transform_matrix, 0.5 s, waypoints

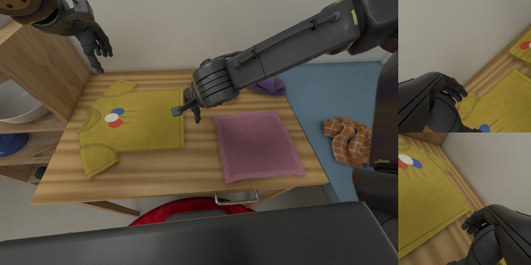R 427 -18 903, 0 0 -100, 96 29 0, 55, tips 12 6 104, 18 73 106, 3 73 105, -10 74 102, -23 75 92. L 494 189 1043, 0 0 -100, -100 4 0, 55, tips 12 -6 104, 18 -73 105, 3 -73 105, -10 -74 102, -23 -75 92. Base. Head -6 57. Camera 123 -6 1264, 54 -5 -84, -10 -100 0
right matrix: -0.287 0.958 -0.002 0.427 0.958 0.287 0.000 -0.018 0.000 -0.002 -1.000 0.903; gripper: 0.055; thumb: 0.012 0.006 0.104; index: 0.018 0.073 0.106; middle: 0.003 0.073 0.105; ring: -0.010 0.074 0.102; little: -0.023 0.075 0.092
left matrix: -0.041 -0.999 0.001 0.494 -0.999 0.041 -0.004 0.189 0.003 -0.001 -1.000 1.043; gripper: 0.055; thumb: 0.012 -0.006 0.104; index: 0.018 -0.073 0.105; middle: 0.003 -0.073 0.105; ring: -0.010 -0.074 0.102; little: -0.023 -0.075 0.092
base: 0.000 0.000 0.000
head: -0.100 1.000

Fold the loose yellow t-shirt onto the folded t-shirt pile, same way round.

right matrix: -0.268 0.963 -0.005 0.432 0.963 0.268 0.005 0.037 0.006 -0.003 -1.000 0.844; thumb: 0.013 0.005 0.104; little: -0.023 0.076 0.091
left matrix: -0.086 -0.996 0.002 0.450 -0.996 0.086 -0.004 0.319 0.004 -0.003 -1.000 0.886; thumb: 0.012 -0.005 0.104; middle: 0.003 -0.074 0.105; ring: -0.010 -0.073 0.102; little: -0.023 -0.076 0.091
head: -0.100 0.998
